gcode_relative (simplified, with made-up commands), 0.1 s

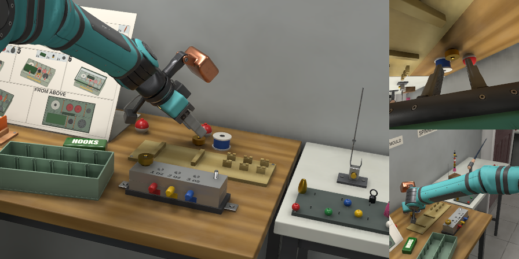R 833 171 45, 64 -25 -72, 36 93 0, 42. Camera -188 -631 581, 73 57 -39, 64 -77 6

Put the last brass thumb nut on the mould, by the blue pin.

G91 G1 X1.7 Y-0.8 Z-5.9
